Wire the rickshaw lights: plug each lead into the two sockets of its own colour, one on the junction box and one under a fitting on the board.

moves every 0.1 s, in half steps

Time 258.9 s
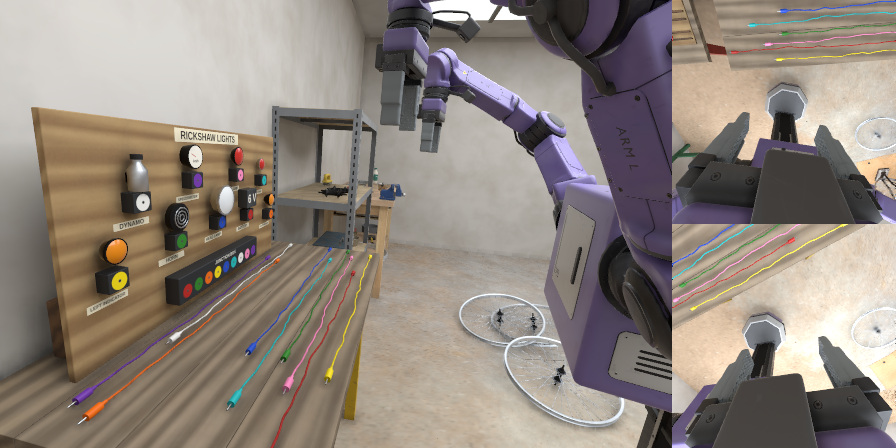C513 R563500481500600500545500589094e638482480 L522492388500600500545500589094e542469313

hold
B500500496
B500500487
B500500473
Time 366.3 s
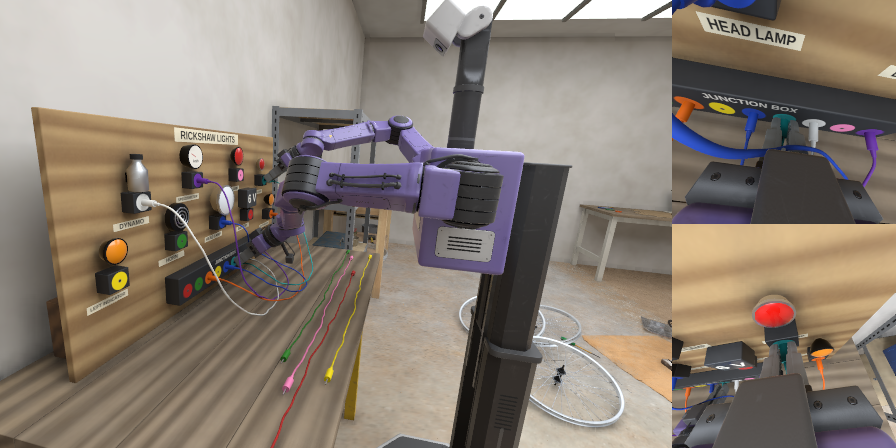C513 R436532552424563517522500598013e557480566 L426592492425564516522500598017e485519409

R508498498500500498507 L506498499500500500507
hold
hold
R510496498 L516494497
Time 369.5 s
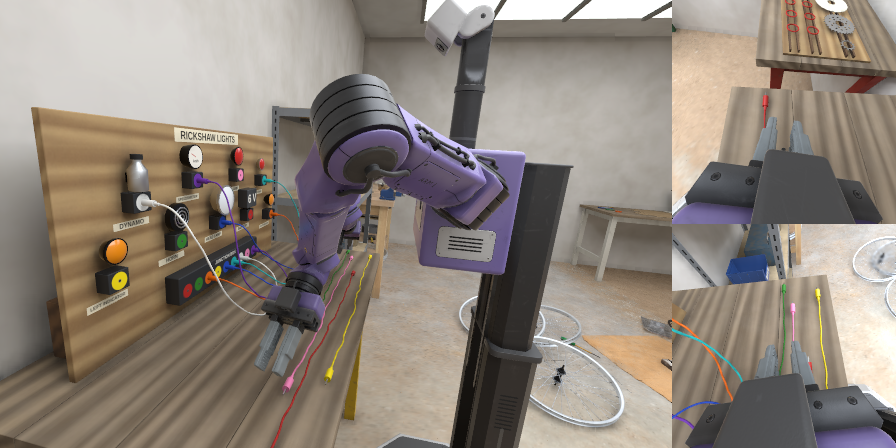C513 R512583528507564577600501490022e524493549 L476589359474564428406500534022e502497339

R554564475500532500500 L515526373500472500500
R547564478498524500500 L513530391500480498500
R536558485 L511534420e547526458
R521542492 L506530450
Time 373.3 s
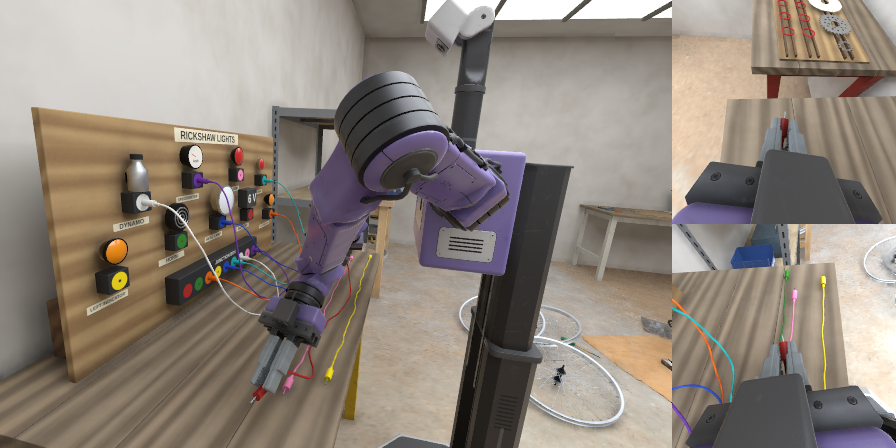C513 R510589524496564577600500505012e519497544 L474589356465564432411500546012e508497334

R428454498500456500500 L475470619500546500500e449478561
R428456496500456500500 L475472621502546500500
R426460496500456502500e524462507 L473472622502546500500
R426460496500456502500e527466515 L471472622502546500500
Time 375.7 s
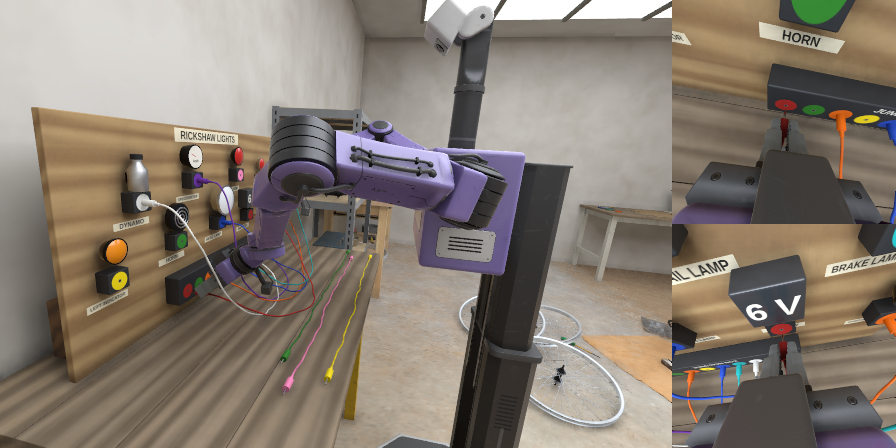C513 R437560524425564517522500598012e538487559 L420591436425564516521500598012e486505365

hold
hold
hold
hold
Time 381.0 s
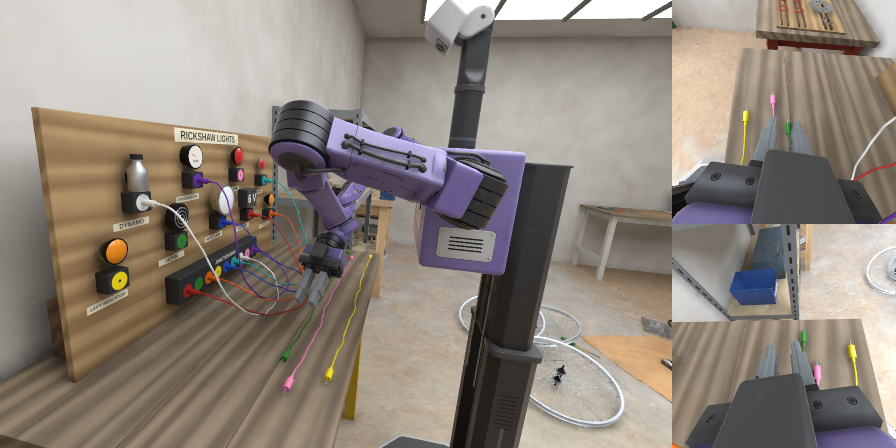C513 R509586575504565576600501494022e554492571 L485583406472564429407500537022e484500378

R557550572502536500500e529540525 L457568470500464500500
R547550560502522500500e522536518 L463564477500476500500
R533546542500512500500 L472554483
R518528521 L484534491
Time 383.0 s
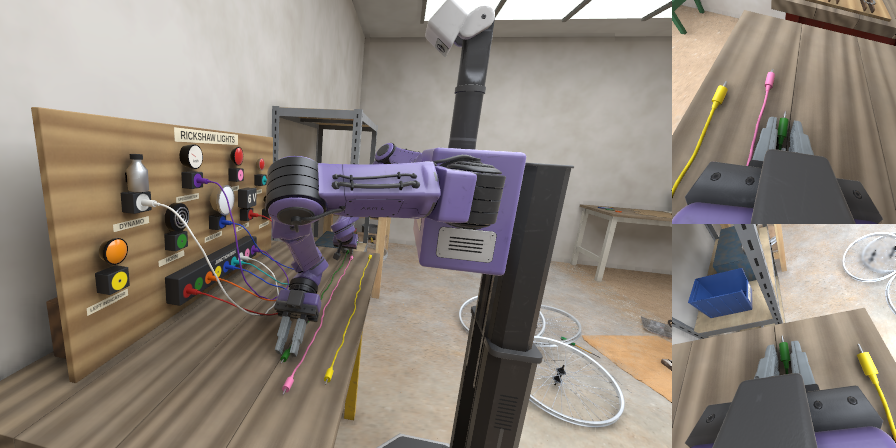C513 R519608587518564575597500477015e551506574 L477608401485564425402500520017e482519379

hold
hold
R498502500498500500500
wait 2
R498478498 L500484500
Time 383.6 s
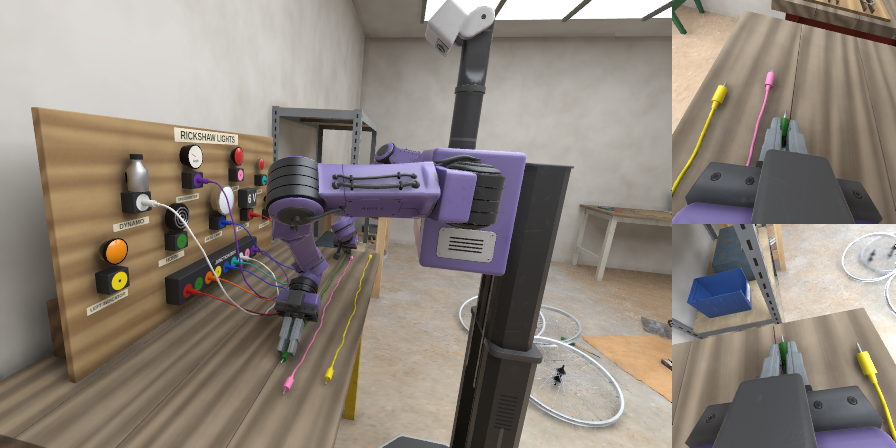C513 R519608587517564575597500477012e551506574 L477608401485564425402500520012e482519379

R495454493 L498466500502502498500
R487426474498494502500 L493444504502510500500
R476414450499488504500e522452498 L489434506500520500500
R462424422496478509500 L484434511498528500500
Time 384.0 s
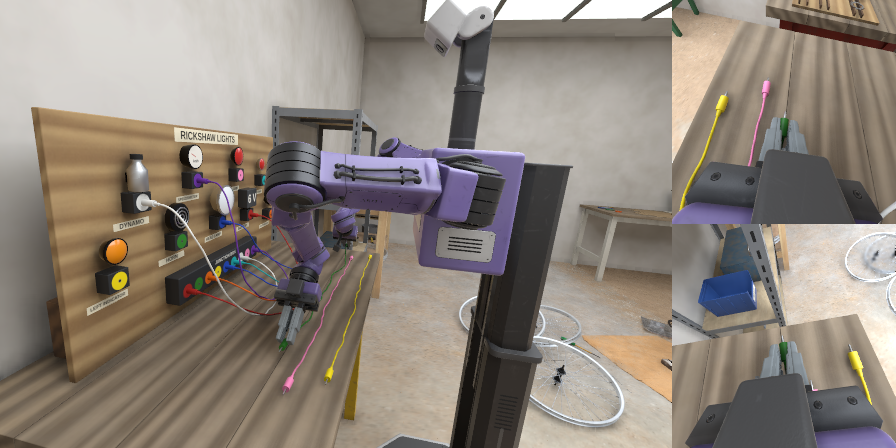C513 R516597583513565575598502481012e555499574 L476600402481565426403500525012e482512377

R450442404494470511500 L480440514498534500500
R442462391492466512500 L475446517498536500500
R438472386492464512500 L473448520500536500500e509454494
R438476382490464512500 L472450522500536500500
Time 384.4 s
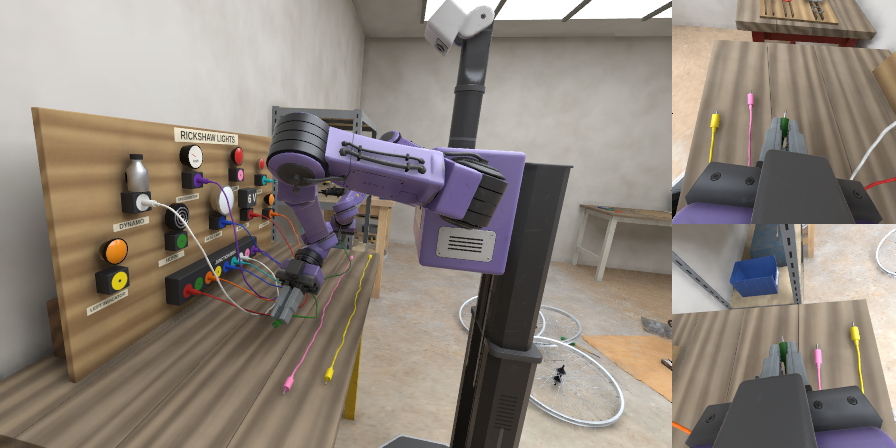C513 R507589565494568573600508500012e551494570 L472590405465564431411501546012e484502377

R437478380491464514500 L470452524500536500500
R439478378491464514500e446492466 L469454527500536500500
R439478378491464514500e446494464 L467456529500536500500
R439478378491464514500e445496460 L467456529500534502500
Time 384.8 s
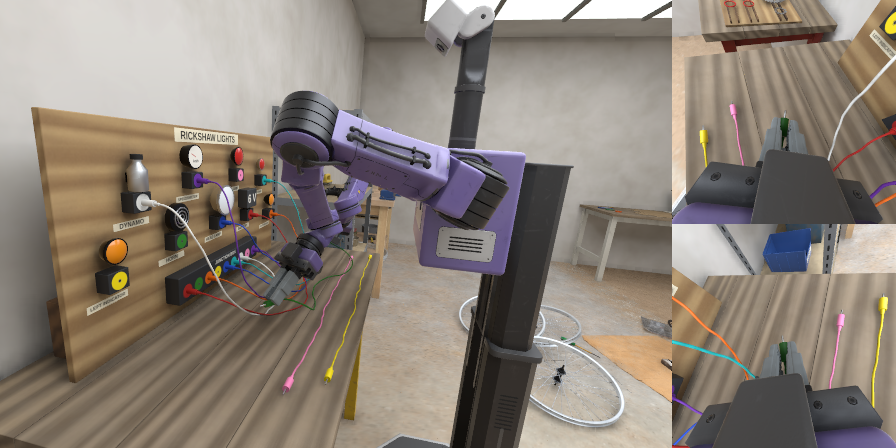C513 R496584543473571566596517521012e541492564 L466581410451564441424501564012e486495376

R439476378491462514500e447494458 L467456529500534502500
R438476376491462514500e448496455 L465458531500536500500
R438476376491462514500 L465458531500536500500
R438476376491464514500 L464460532500536500500
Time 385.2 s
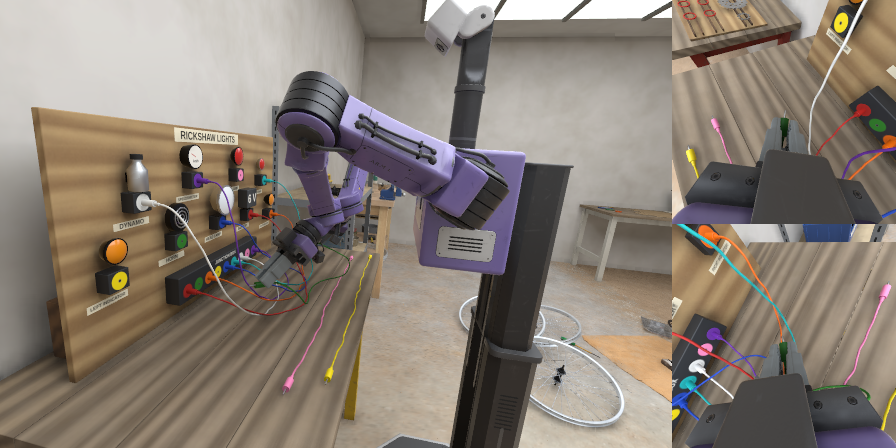C513 R485580522454570554587526541012e531491556 L460574415439564453439500580012e488489373

R438476376491464514500 L461462530500536500500
R440476375491464514500 L459466531500536500500
R440476375490462512500 L457466531500536502500
R438478376489462515500e465512456 L455468529500536502500
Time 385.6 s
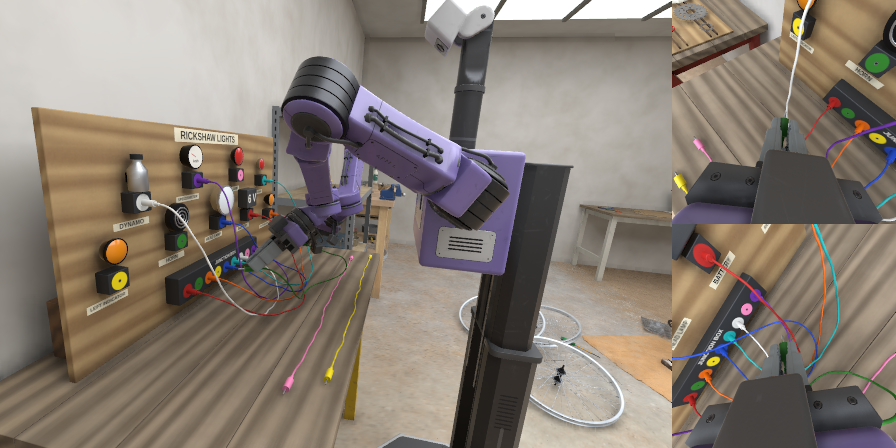C513 R474576500438568538574535557012e523490546 L453567421430564468459501591012e491486368

R435482376489462515500e465520458 L453470530500536502500
R431492377491462514500e463528456 L451476528500536500500
R425500380491462514500 L449478529500536500500
R420510385491462514500 L448482527500536500500
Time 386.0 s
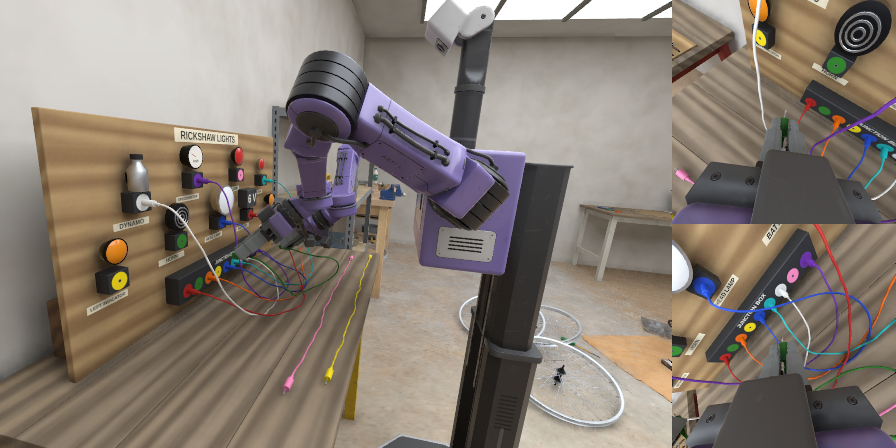C513 R462574478426564519556544570012e517494538 L444562426425564484480501598012e493486362

R415520391491462514500 L448484525500536500500
R413534401491464514500 L448488525500536502500
R410544408489464515500 L446490525500536502500e505526464
R407552414491464514500 L444494524500536500500
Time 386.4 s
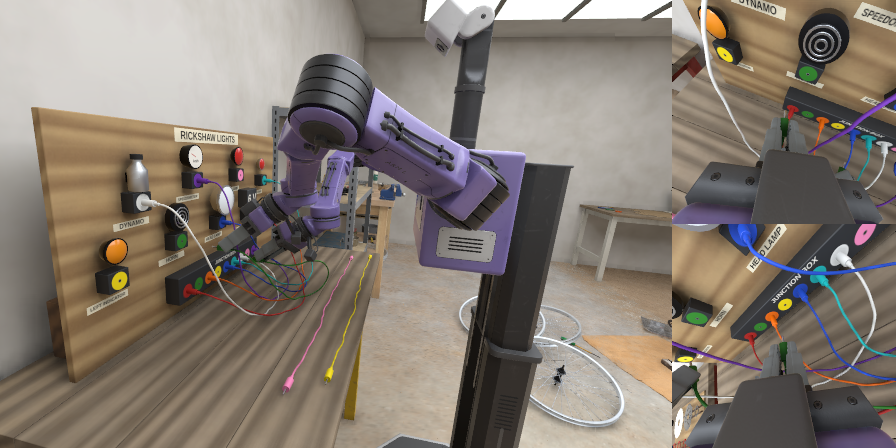C513 R447579460419558498536552577012e511504530 L435560431423563501502501600012e494489356

R407554421490466512500 L439496522500534500500
R408554437494474509500e482580463 L437498521502528500500
R411550454495484505500e487574458 L434500519502518500500
R426542478e493558467 L444502515500510500500
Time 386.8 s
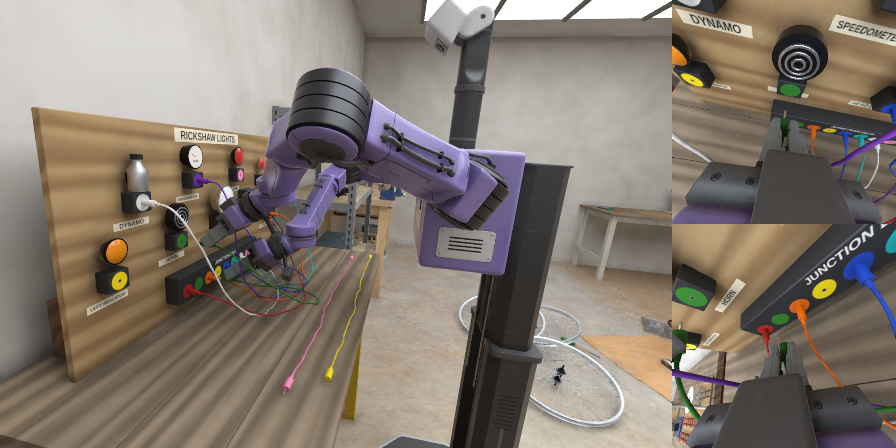C513 R430588448417553483519557580012e508517523 L423559434424564515520500598012e494493354

R442530495 L456502513500504500500
R466516503
L491498504
hold
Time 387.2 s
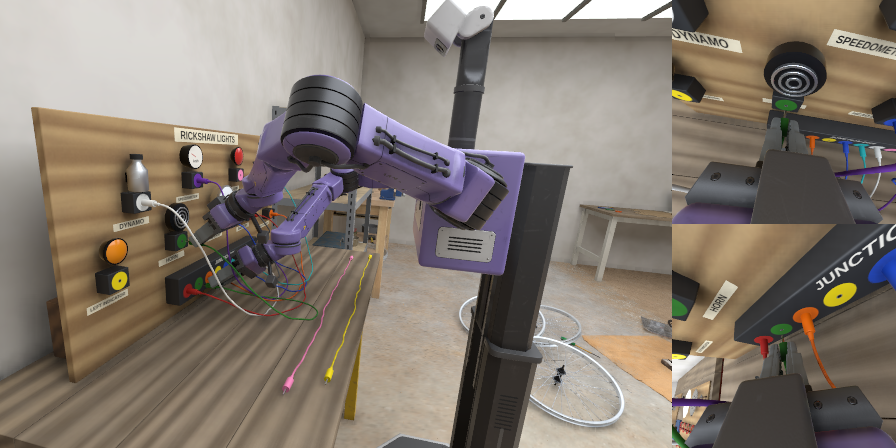C513 R422592447417553481518558580012e507522520 L417560436425564516521500598012e492494356

hold
hold
R493502504 L492502502
R485502505 L484502503
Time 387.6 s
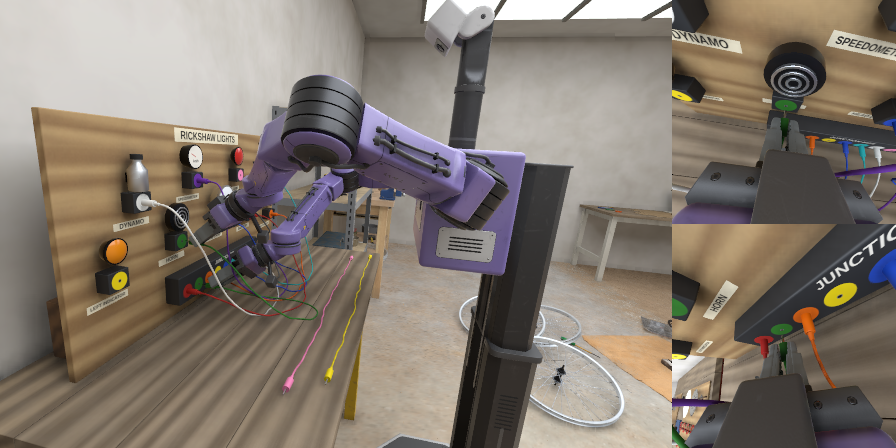C513 R422592447417553481518557580012e507522519 L417560436425564516521500598012e492494357

R477502507 L476500505
R471500508 L473500505
R469500508 L469500506
R463502509 L463500507
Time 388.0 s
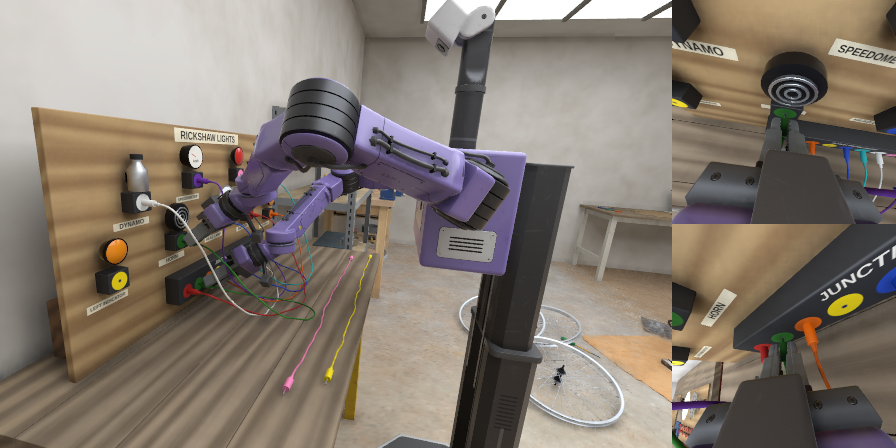C513 R418592448417553481518557580012e507523518 L413560437425564516521500598012e491495359

R459502510500500502500 L459502508
R457504511 L455504509
R458506513 L461508508
R467508509 L470510504
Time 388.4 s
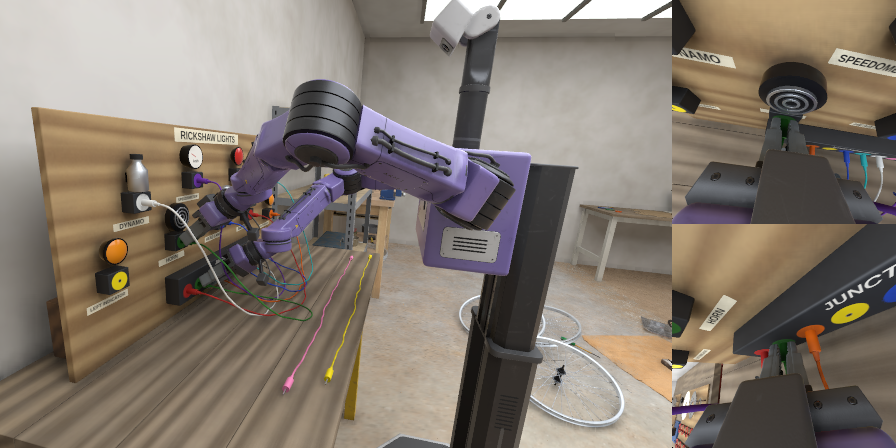C513 R416592448418554480518557580012e507524517 L411560437426565516521501598012e490495361

R487504505 L486506501
R504502501 L504502497
R506500501 L505502497
R506500501 L506502499
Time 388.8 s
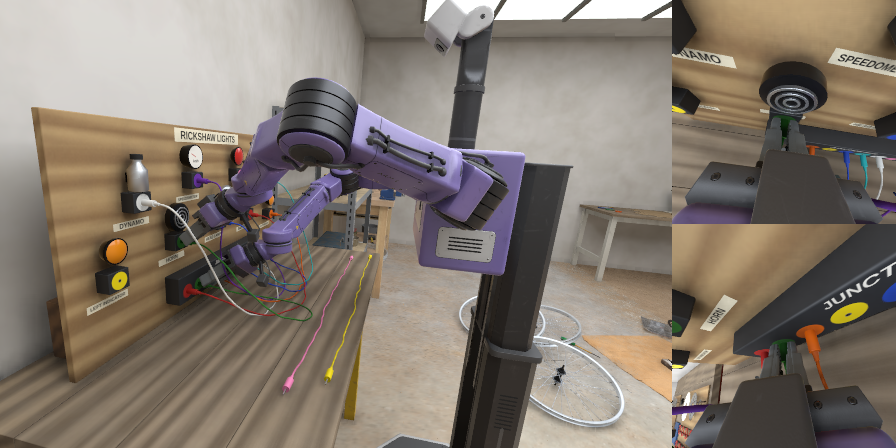C513 R416592448417552481517558580012e507523518 L411560437425564516522500598012e491494359

hold
hold
R504500501500502500510 L504502499500500500510
R504500501500502500507 L504502499500500500507e499508494
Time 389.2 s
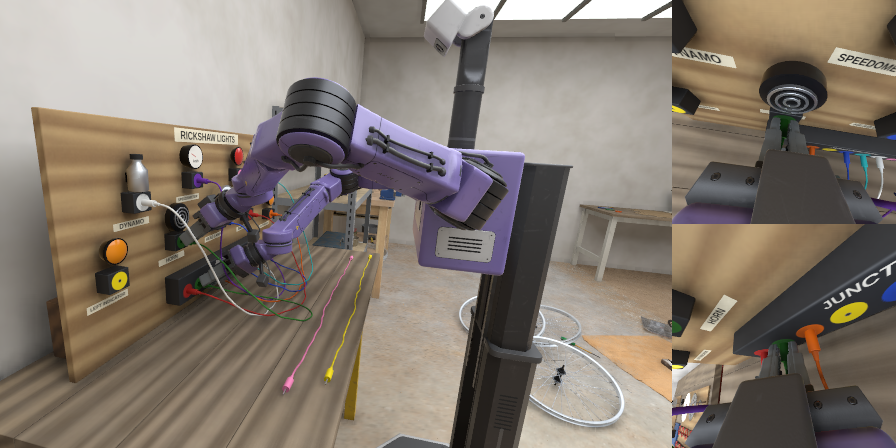C513 R417592448417552481518558580022e507523518 L412560437425564516522500598022e491494360

hold
R502500500500500500500
R506498499 L504498497
R531488502 L525486495
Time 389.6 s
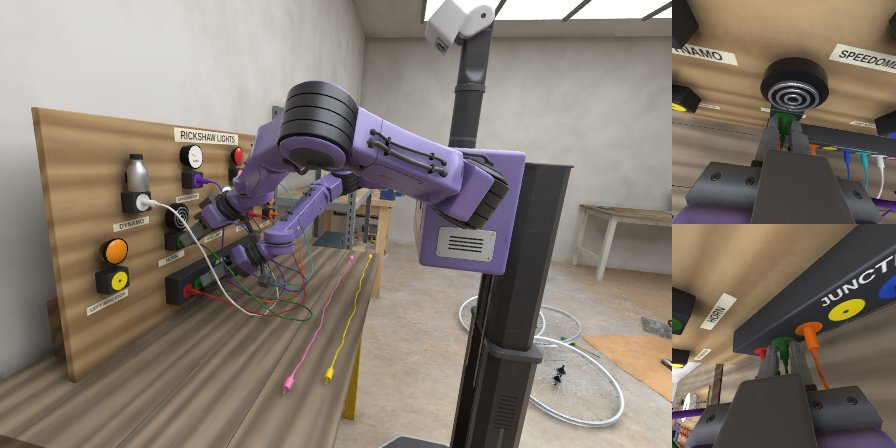C513 R417592448417552481518558580019e507523518 L412560437425564516521500598019e491495359

R562478502e505472536 L553472489
R595474495502504498500e505464534 L578454484500494500500
R613476492501510496500 L591444478500486500500
R612484518504522491500 L587442476500474500500
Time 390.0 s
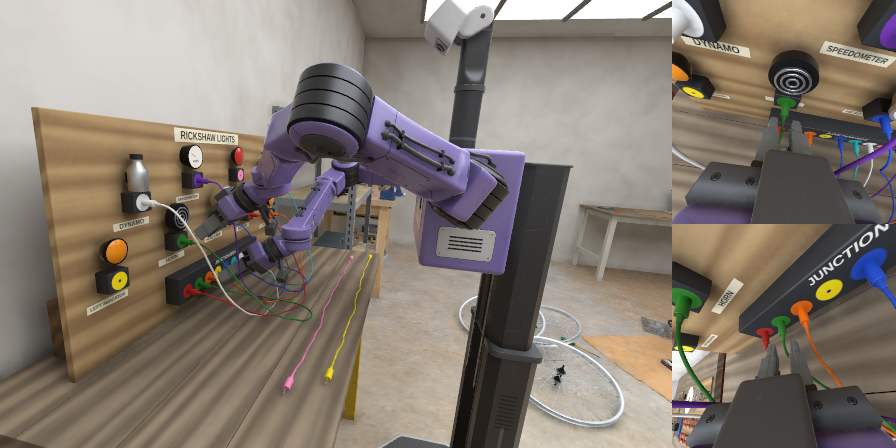C513 R432588448417553483520557580019e508517523 L424553434424563514518500598019e495490353

R603496557508532488500 L578450474500466500500
R589504590509538486500 L570458474500460498500
R582508606509542484500 L570466472500458498500
R576508613511544484500e513470532 L570478464500456498500
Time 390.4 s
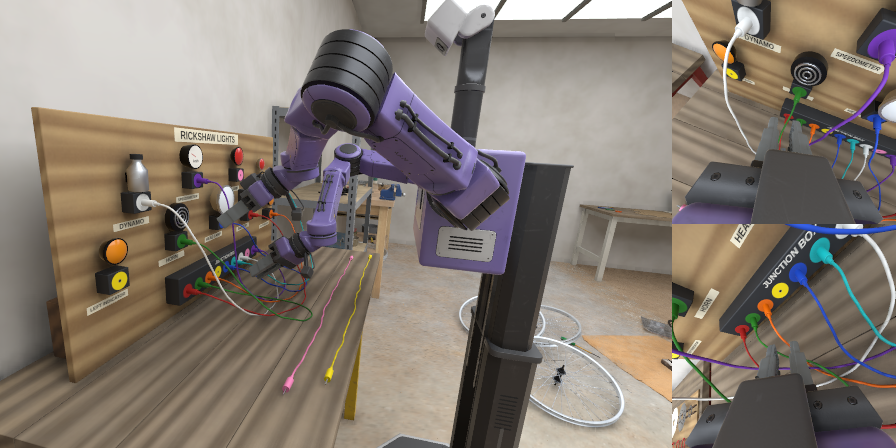C513 R449588460420560502540551576019e509509527 L437545430423564498497500600019e499482354

R574508614511544484500e515472532 L573494455498456500500e512470518
R574508614511544484500e517472533 L569514447498456500500
R572508614511544484500e517476533 L562530445500456500500
R572508614511544484500e519474535 L554542444500456498500
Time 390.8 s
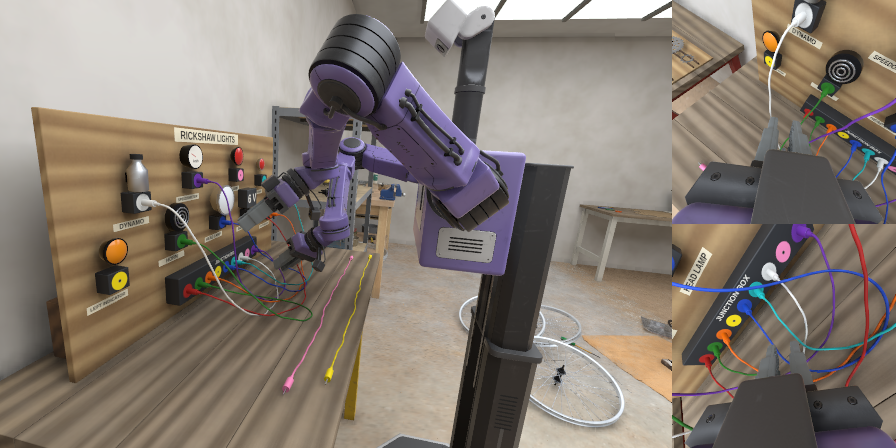C513 R462589480430566526563542565019e512504533 L450546421426563477471500596019e501477357

R572508616511544482500e520478537 L548548444500456498500
R574508614511544482500e522482538 L544556444500458498500
R576506613511544484500e525484542 L542556445500458500500
R578508613511542484500 L540560445500458500500
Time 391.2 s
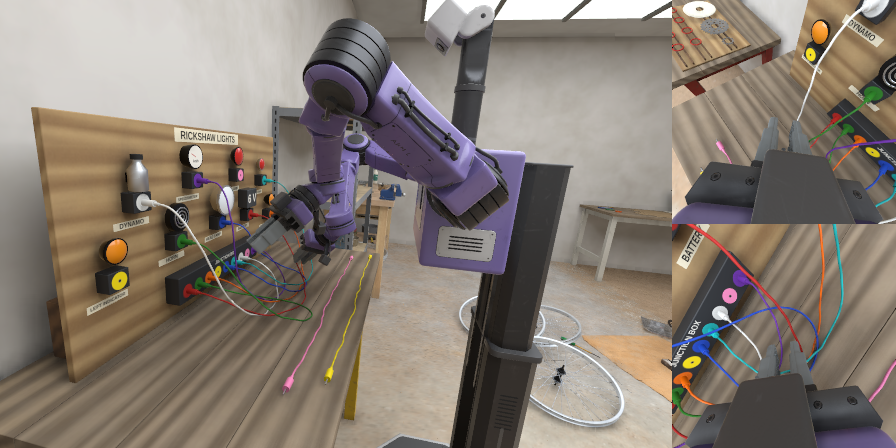C513 R475590500446570546582531548019e516501541 L458555411435564459447500585019e498478361

R576506613511544484500 L538560445500458500500
R577506611511544484500 L538560447500458498500
R577504611511544484503 L538560447500458498503
R579504611511544484500 L539560449500458500500
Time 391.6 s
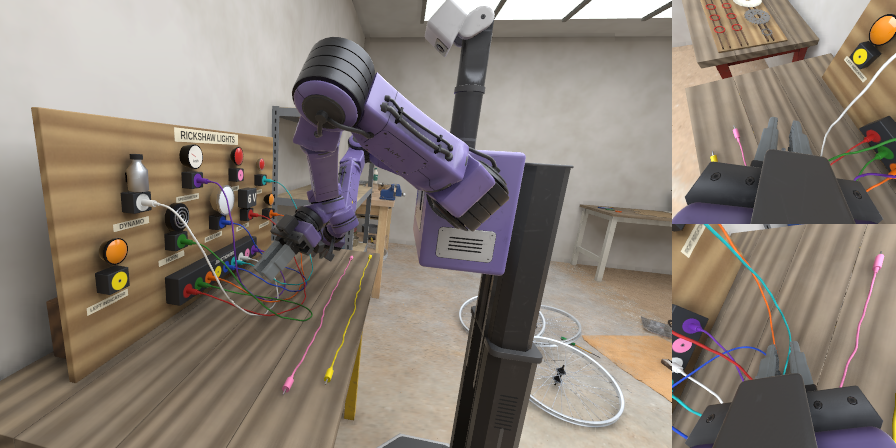C513 R489591520467571562594520527022e522498549 L465566401448564444427500568022e495483364

R577504609511544484500e543498553 L541560449500458500500
R579504609511544484500 L541560449500458500500
R579504609511542484500 L539560449500458498500
R579504609511542484500 L539562449500458498500
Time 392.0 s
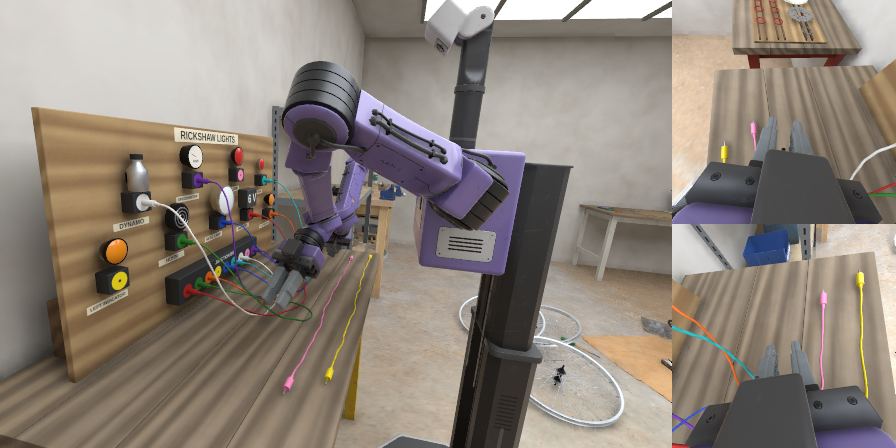C513 R502592540492569572599510502022e530498558 L472577392464564432412500547022e491490363

R578504607511542484500 L539562451500460500500
R576506605509538486500 L541566451500462500500
R571510600506530489500e566506546 L539568451500468500500
R557518582505518493500 L531564461500480500500
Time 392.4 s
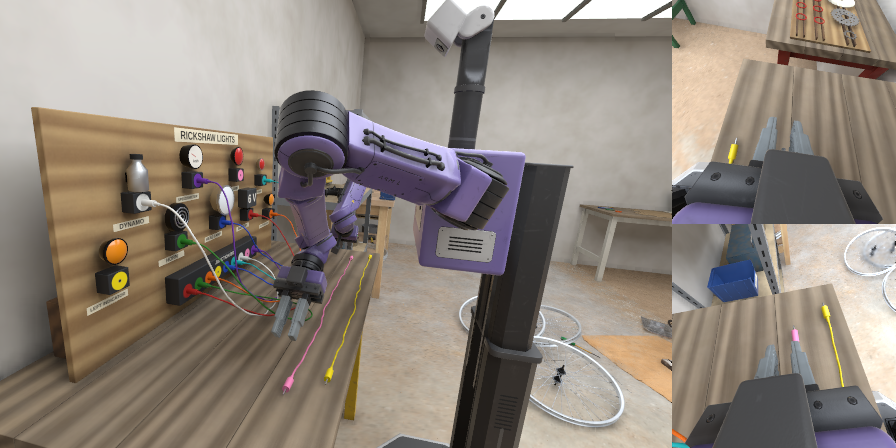C513 R516593558514565574598502480022e541498566 L479589383482564426403500524022e489499360

R542524559 L521554473500490500500
R523518532 L512534487
L503516495
hold
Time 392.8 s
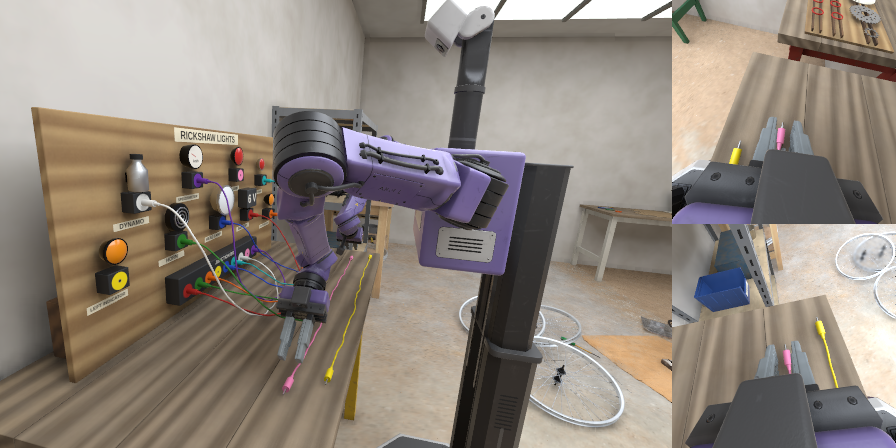C513 R521596566518564575597500477022e546499570 L482596380485564425402500520022e488505359

R500500500
hold
R500504500 L500502500
R500524500 L498524500
R498546502 L498546500e491542508
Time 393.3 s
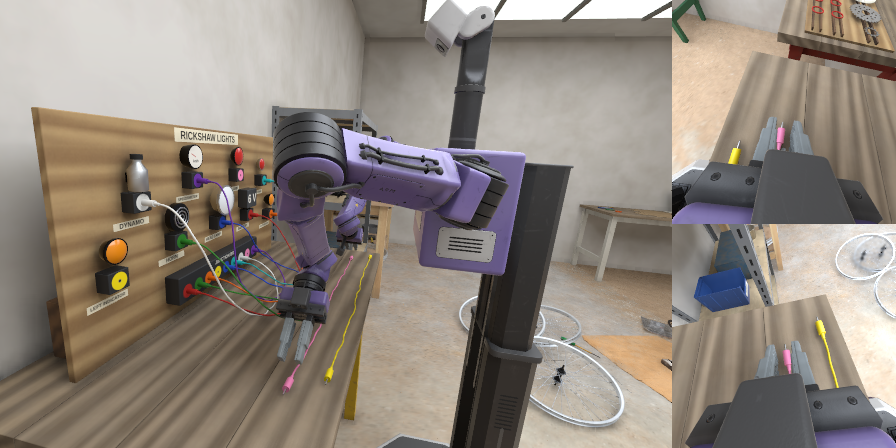C513 R521597566518564575597501477022e545500570 L481597380485564425402500520022e488505359

R498556502 L500556500e490546510
R498550500 L500550500e493540505
R500538498 L500536500e495530507
R502526500 L502526500e497520505
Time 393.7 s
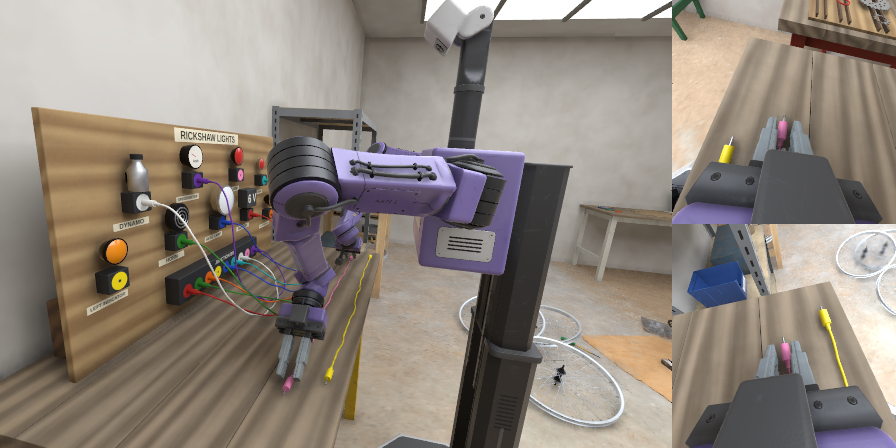C513 R521607566518564575597500477022e541506569 L481606380485564425402501520022e486513361

R502514500 L500514500
L500506500
hold
R500502500498500500478 L500500500500498500478
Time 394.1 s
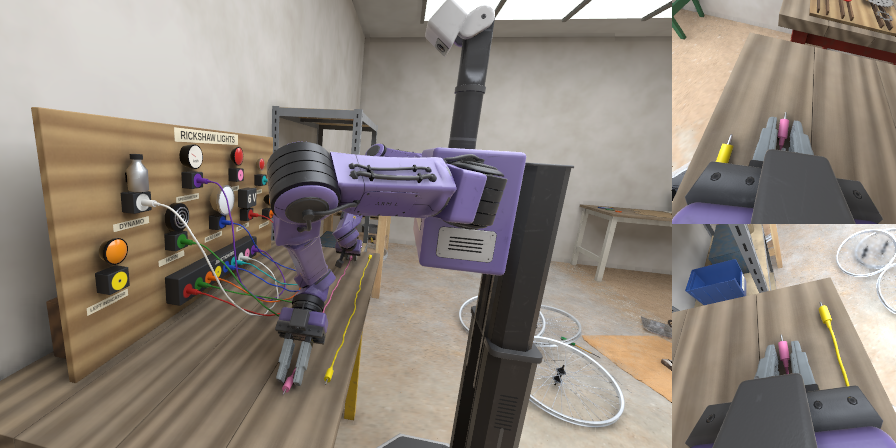C513 R521608566518564575597500477022e540508568 L481608380485564425402500520022e486514362

hold
hold
R498502500500500500500
hold
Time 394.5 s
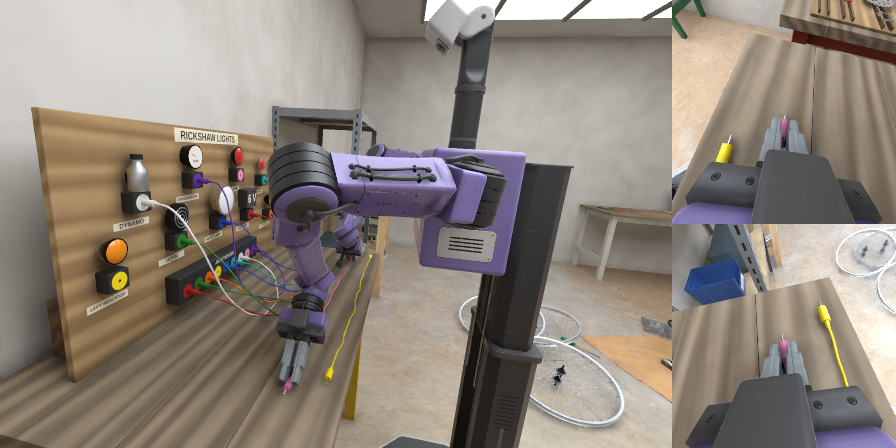C513 R521608566518564575597500476012e541508569 L481608380485564424402500519012e486514362

hold
R496482501 L498478502
R494462499500498500500 L499452506500502500500
R486438493500490500500 L496420519500508500500
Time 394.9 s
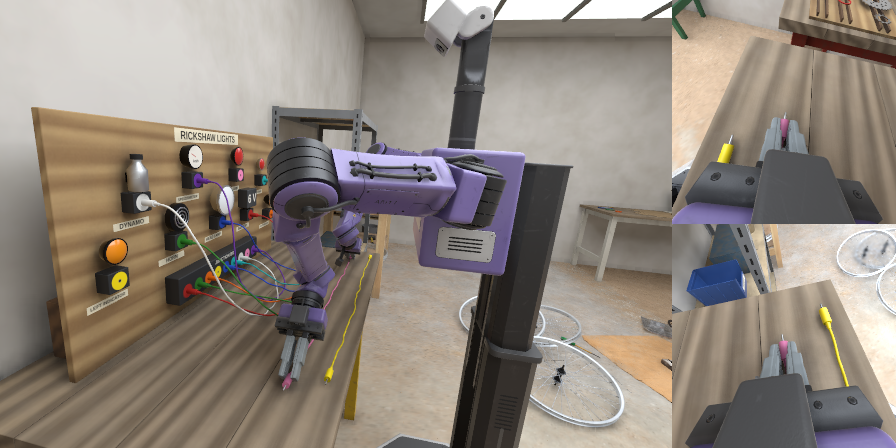C513 R520605566517564575597500477012e542505569 L481605380485564425402500520012e486512361

R478430484500480500500 L493404536500516500500
R464436474500470500500 L487400560500526500500
R455450468502464500500 L483406579500534500500
R448468464502462500500e482474481 L478416596498540500500
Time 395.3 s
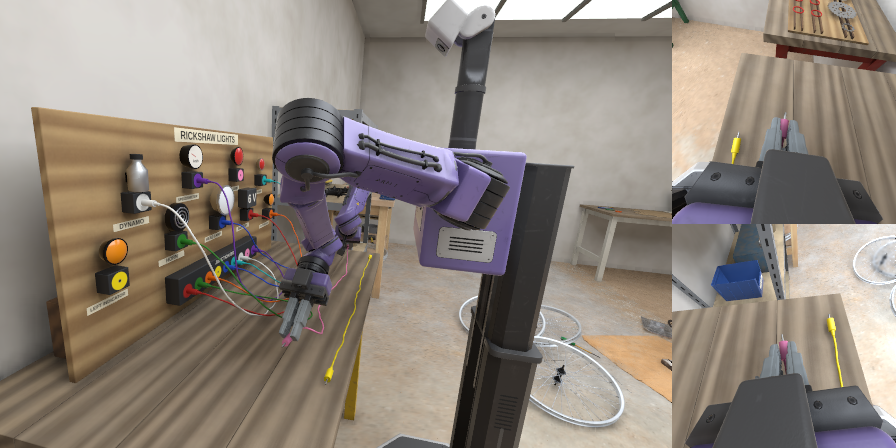C513 R515594562505564576600500493012e543497567 L479588389475565428406500533012e487499365

R445478462500460500500 L476422603498542500500
R445486460500460500500 L476426607498544500500
R445488460500460500500 L476426607500544500500e509452555
R445490460500462500500 L476426607500544500500
